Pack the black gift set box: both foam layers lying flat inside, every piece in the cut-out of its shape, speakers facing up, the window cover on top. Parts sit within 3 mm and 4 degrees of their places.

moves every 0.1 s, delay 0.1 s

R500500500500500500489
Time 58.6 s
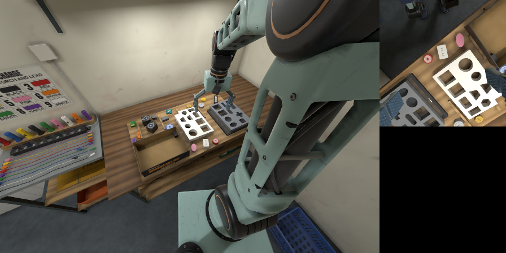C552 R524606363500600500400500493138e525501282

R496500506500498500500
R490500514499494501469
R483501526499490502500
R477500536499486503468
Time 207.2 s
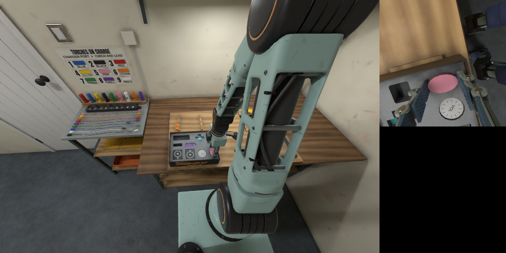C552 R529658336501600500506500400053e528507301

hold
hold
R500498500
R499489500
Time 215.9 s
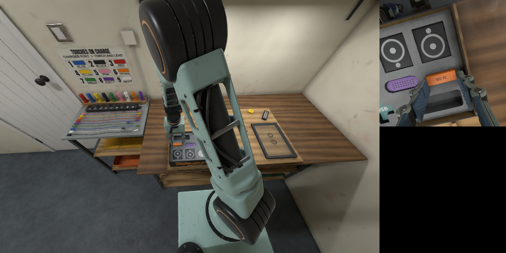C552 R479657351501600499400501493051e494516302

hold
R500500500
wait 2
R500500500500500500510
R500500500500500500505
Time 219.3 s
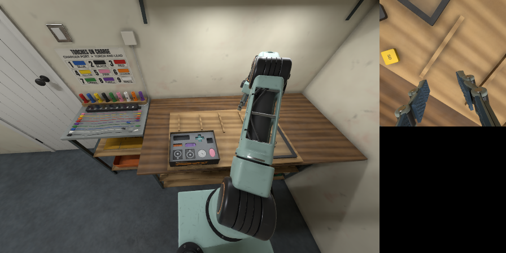C552 R590646417500600499443499418053e555552340

R510499507501498500500
R504500503
hold
hold
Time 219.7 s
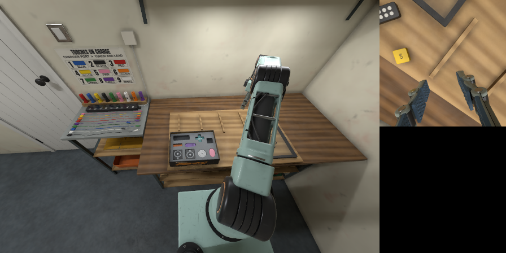C552 R593646418499600500445499417053e557555341

hold
B501498500
B503493500
B506485500
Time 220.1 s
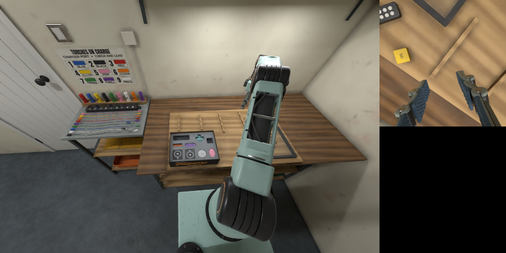C552 R593646419500600500444500417053e558555341

B509478500
B512473500
B513470500
B513469500
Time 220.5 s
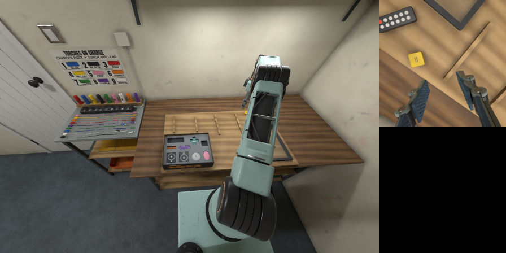C552 R593646419500600500444500417053e557555341

B513470500
B511474500
B509480500
B506487500
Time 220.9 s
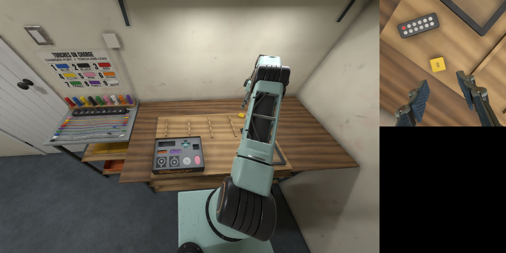C552 R592646418499600500444500417053e557555341

hold
hold
hold
hold
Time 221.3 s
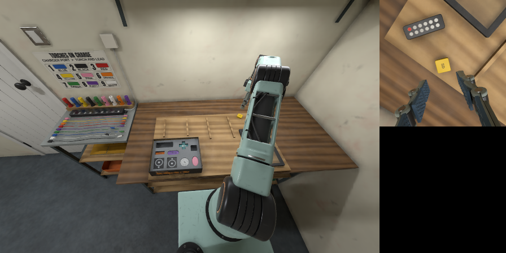C552 R593646419499600500444500417053e558555341

hold
hold
R501507498500500499500
R502516497
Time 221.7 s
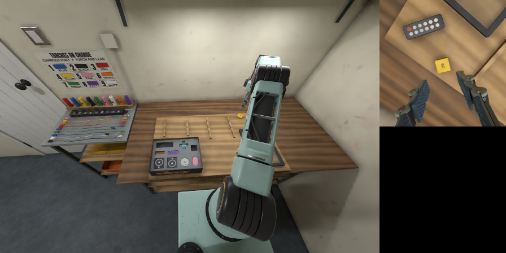C552 R593647418500600500444500417053e557555341

R502527497
R501534499
R500531500
R500522500500500499500
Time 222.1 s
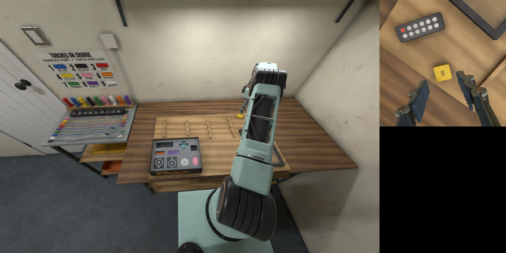C552 R593660417500600500444500417053e558560342

R500514500
R500509500
R500505500
hold
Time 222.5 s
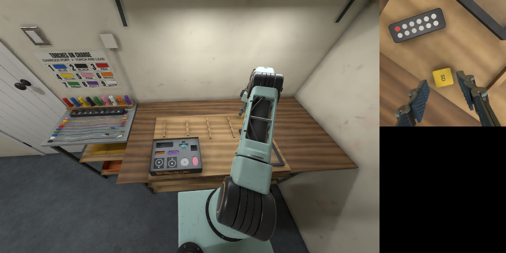C552 R593665417501600500444500417053e558562343

hold
hold
R500507500500501500500
R501513500500503500500
R501514500
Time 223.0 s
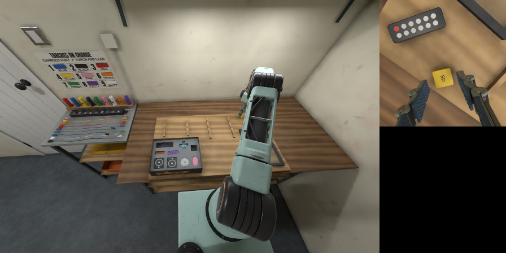C552 R593667417501600500443500418053e558564344

R500509500
R500505499
hold
R500500500
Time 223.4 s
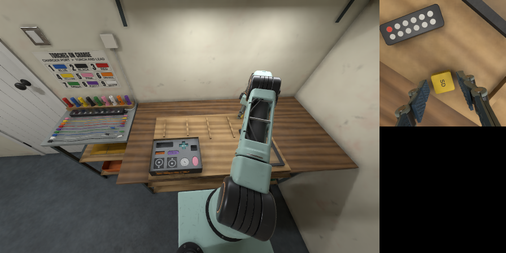C552 R593670417501600500442500418053e559565344

R500500500500500500474
hold
R500500500
hold
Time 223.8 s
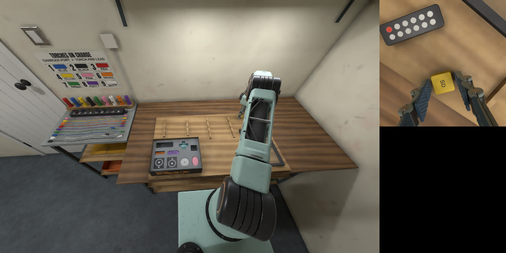C552 R593670417501600500442500418036e558566344

hold
hold
hold
hold
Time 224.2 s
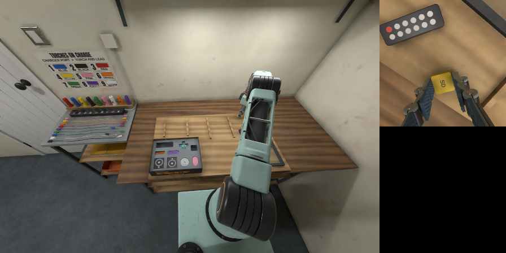C552 R593670417501600500442500418035e558566344

R500489500
R500476500
R500462500
R498455499
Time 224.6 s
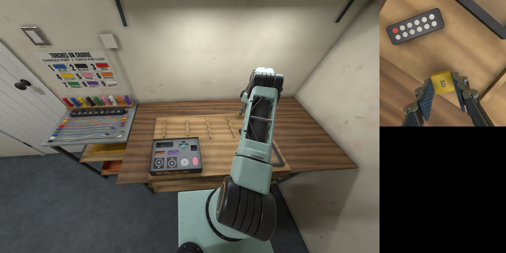C552 R593661417501600500442501418035e558560342

R491454493499498501500
R482461485499496501500
R471476476500494500500
R463491469500492500500
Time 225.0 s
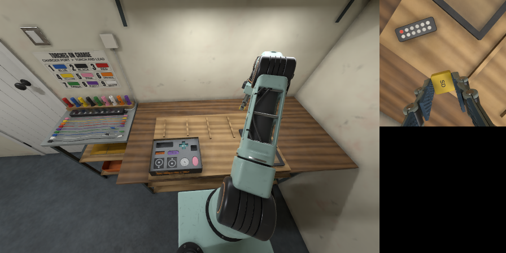C552 R586645411501600501447501415035e553542336

R460498467499491500500
R460500466499491500500
R460500466499491501500
R460500466499491501500
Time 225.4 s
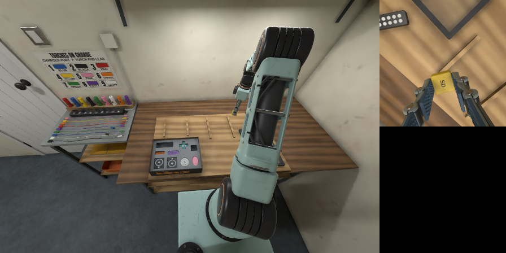C552 R568644396501600501459501409035e544526325

R460499467499491500500e480478481
R461500467499491500500e480480481
R460500466499492501500
R461500467499492501500
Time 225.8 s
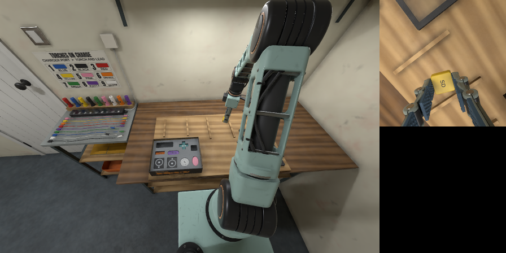C552 R550644382501600501472501404035e536517316

R460499467499491500500
R460499467499491500500
R460500467499491500500
R460500466499491501500
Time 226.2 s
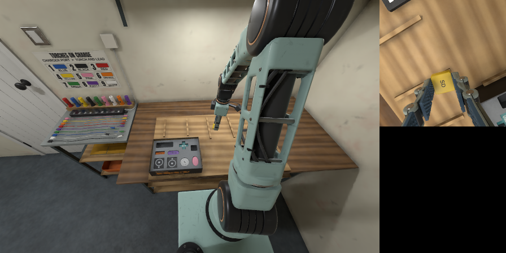C552 R532644367501600501485501401035e529510306

R461500466499492501500
R461500467500492500500
R460500467500491500500
R462502468499491500500
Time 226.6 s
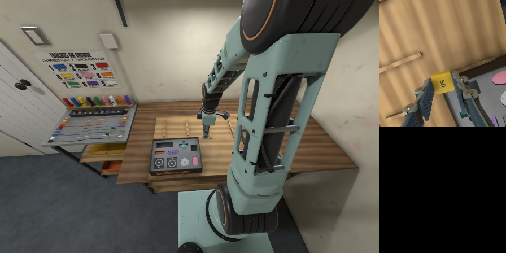C552 R515644353501600501498501400035e524506297

R468512473499493501500
R476521480499495501500
R487522489
R495518496
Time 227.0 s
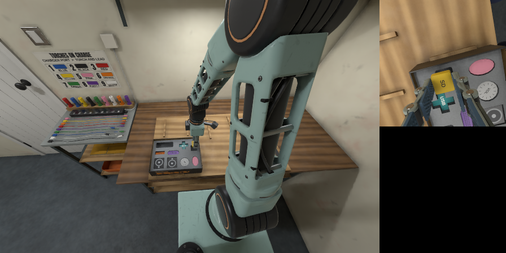C552 R504651343501600500506500400035e519507299

R499511499
R500506500
R501503500
hold
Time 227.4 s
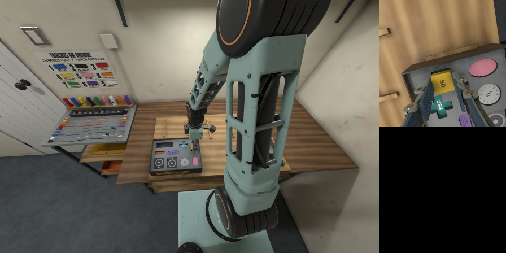C552 R504655343500600500506500400035e519508302

hold
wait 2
R499500501
R499501501
R500503500
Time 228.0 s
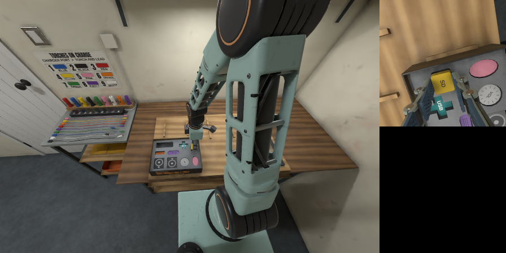C552 R503655344500600500506500400035e518509303

R500503500
R500503500
R500504500
R500504500
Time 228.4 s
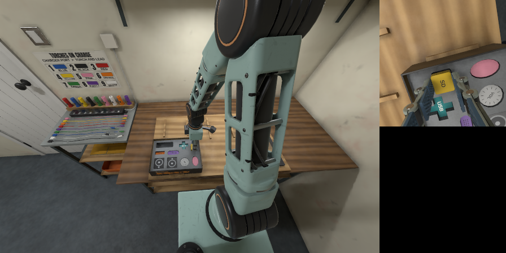C552 R503656344500600500506500400035e518509304

R500504500
hold
hold
hold
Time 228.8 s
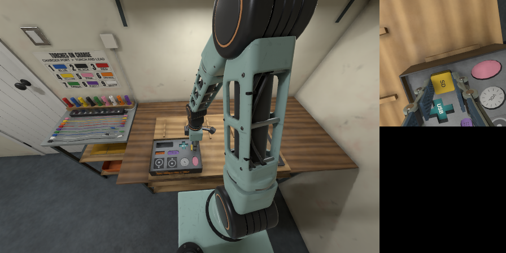C552 R503658344500600500506500400035e518510305

R500500500500500500510
R500500500500500500508
hold
hold
R500494500
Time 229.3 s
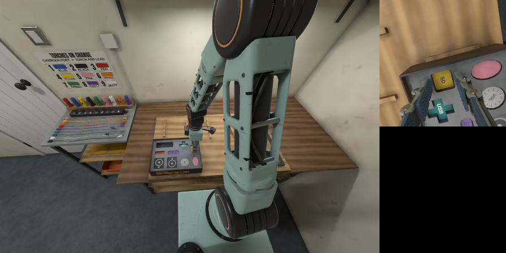C552 R503658344500600500506500400043e518510305

R501483500500501500500
R508475504500505500500
R519473511500510500500
R528480516500515500500
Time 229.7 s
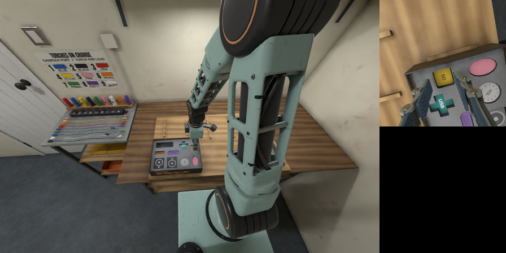C552 R506650345500600500501500400043e522506297

R532491518500517500500
R532499519500518500500
R532501518499518500500
R533500519500518499503
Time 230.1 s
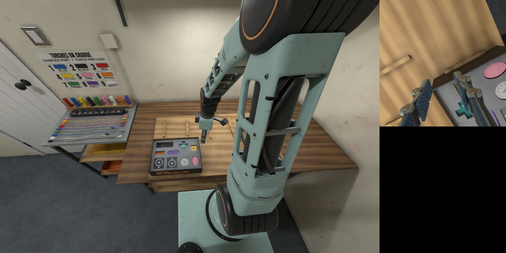C552 R520646353500600500475500403043e526507299

R533500519500518499500
R533501518500518500500
R533501518500518500500
R533500518501518499500
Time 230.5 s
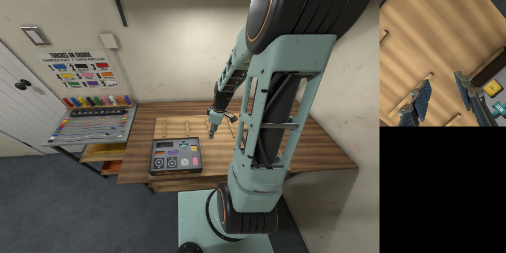C552 R535646361500600499449499414046e530509305

R532500519501518499500e504508513
R533500519500518500500e504509514
R533500519500518500500e507509515
R533500518500518499500
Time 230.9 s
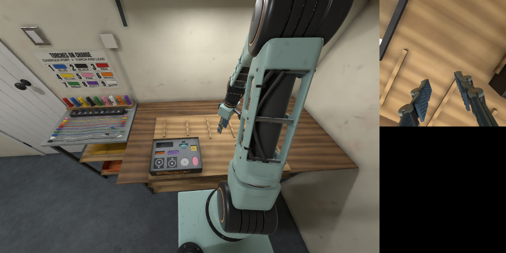C552 R549646369500600500427500431046e533513311

R533500518500518499500
R533500519501518500500
R533500519501518500500
R533500518500518499500
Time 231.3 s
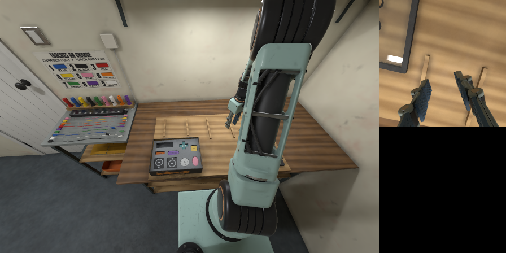C552 R564646377500600500411500454046e537518318

R532501519500518499500
R533501519501518500500
R533500518501518500500
R533500518500517500503
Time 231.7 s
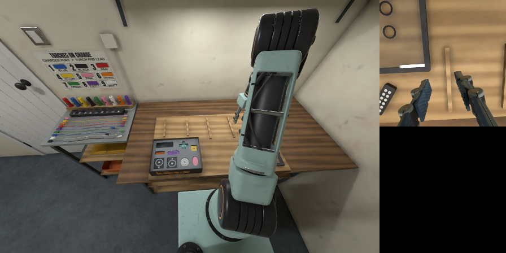C552 R579646385500600500402500481046e542525325

R533500519500517499500
R533500519501518499500
R532500518501518500500
R533500519501518500500
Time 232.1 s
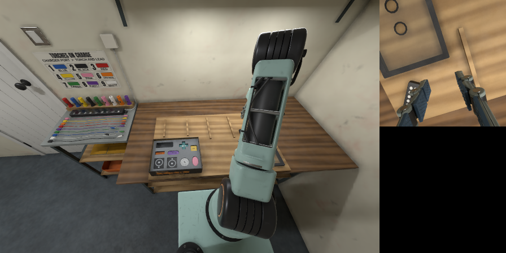C552 R593646393500600499400500508049e549535332

R533501519500518499500
R533501518500518499500
R533502519501518500500
R531511517501516500500
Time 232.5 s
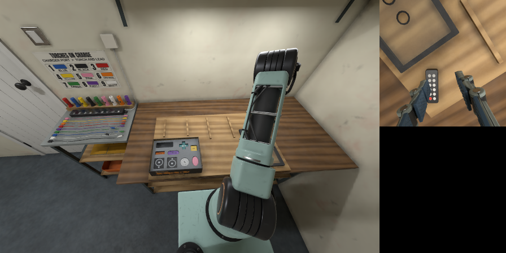C552 R608646401500600499406501535049e558549338

R525527514501513499500
R516536510501509499500
R507535505
R502527501501501500500
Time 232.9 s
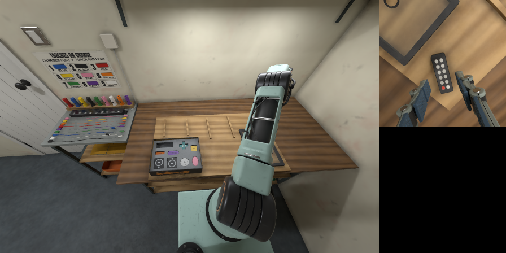C552 R617658406500600499414501551049e564564341

R500518500
R500509500
R500503501
hold
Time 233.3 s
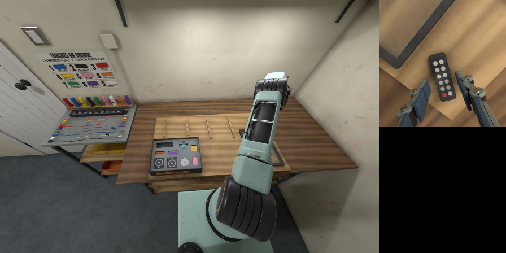C552 R617665406500600499414500551049e565567342

hold
hold
R500507500
R500514499500501500500
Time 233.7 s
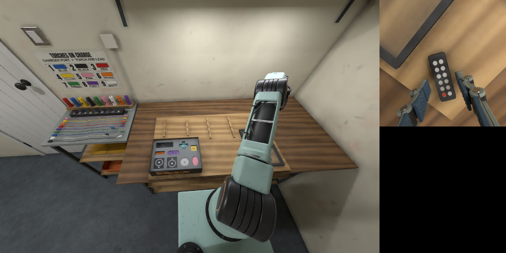C552 R617666407500600500414500551049e565567342

R500515499
R500510500
R500505501
hold
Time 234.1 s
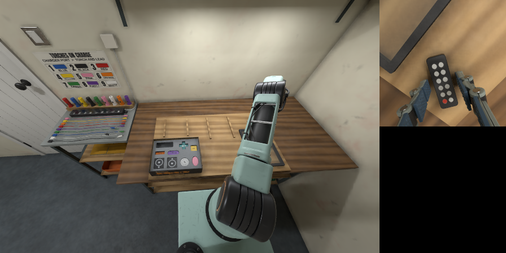C552 R617671406500600500415500552049e566570342

hold
R500500499500500499476
hold
R500500500500500500500
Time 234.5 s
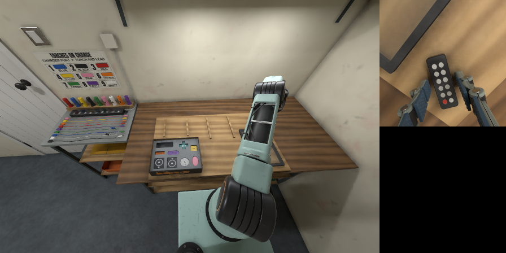C552 R617671406501600500415501552039e565569342

hold
hold
R500500500
hold
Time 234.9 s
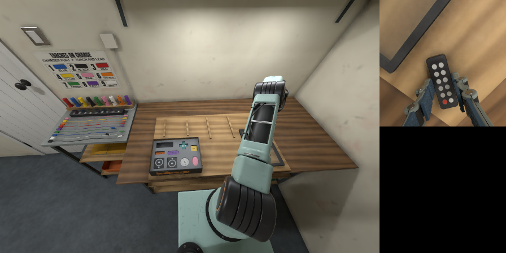C552 R617671406501600500415501552033e565570342

hold
R500488500
R500474500
R500459500
R498453499500499500500
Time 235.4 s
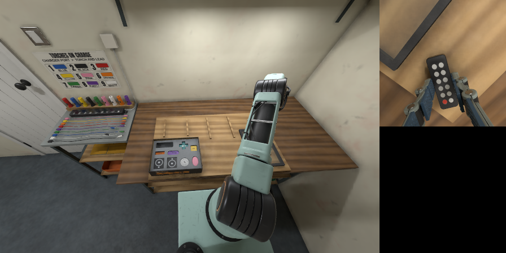C552 R617663406501600500415501552033e564563341

R487454495499494500500e484467494
R473463490499489500500e475460493
R462479486499485500500e470458490
R456493483499483500500
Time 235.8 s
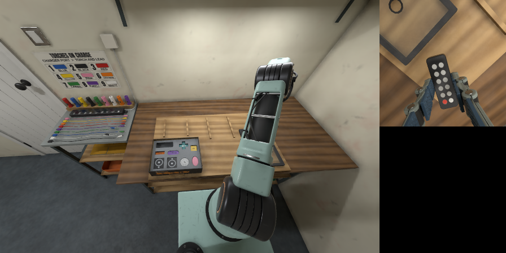C552 R610645404501600500409501542033e555546337

R454500483499482501500
R453500482499482501500
R454499483499482500500
R454499483499482500500
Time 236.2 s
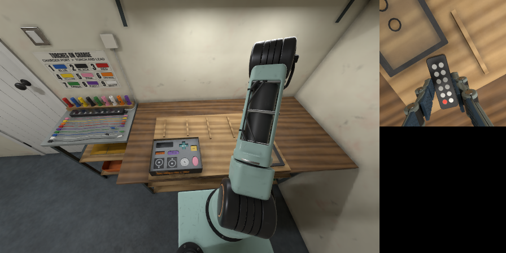C552 R589644396501600500401501515033e543532331

R453500483499482501500
R455500482499482501500
R454500482500481501500
R454500482500481500500
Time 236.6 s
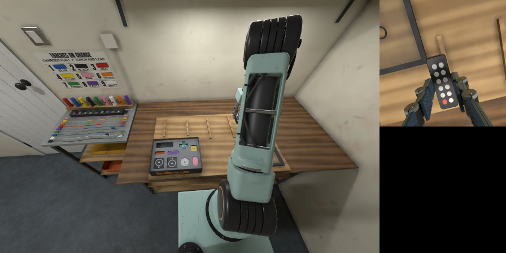C552 R569644388501600500401501487033e535522323

R455499482499482500500
R454499483499482501500
R454500483499482501500
R454500483500482500500
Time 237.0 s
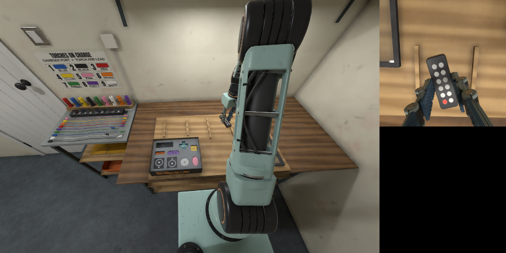C552 R549644381501600500408501460033e528516316

R454500482500482500500
R455500482499482500500e483493487
R454500483499482501500
R453500483500482501500
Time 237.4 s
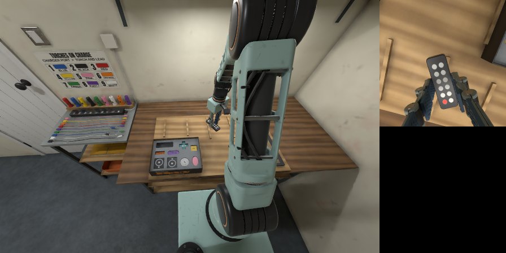C552 R528644373501600500423501436033e521512310

R455499482500482500500
R455500482499482500500
R454500483499481500500
R455500483500482501500
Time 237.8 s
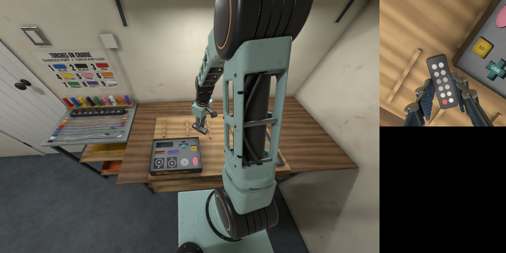C552 R507644366501600500444501417033e515510305

R455499483500482501500
R455500482500482500500
R454500483500482500500
R454500483499482501500
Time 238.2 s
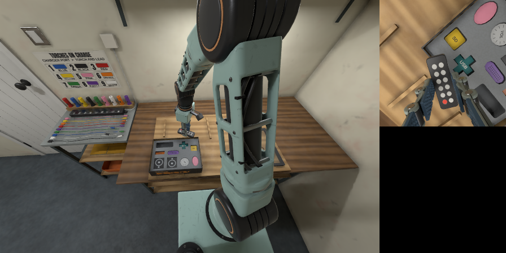C552 R487644358501600501470501405033e510510302

R455500483499482501500
R455502483500482501500
R459510484500484500500
R467519487500487500500
